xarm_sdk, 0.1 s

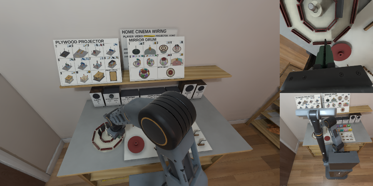R 377 259 136, 9 8 -99, 80 -60 2, 3. Base. Head -6 39. Camera 25 158 740, 77 -8 -63, -10 -100 0
arm.set_servo_cartesian([377.1, 259.4, 136.4, 178.6, -6.6, 53.1])
arm.set_gripper_position(27)
base.move(0.0, 0.0, 0.0)
head.move(-5.7, 39.1)

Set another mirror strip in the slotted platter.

arm.set_servo_cartesian([384.7, 319.2, 141.3, 179.4, -7.9, 48.7])
arm.set_gripper_position(0)
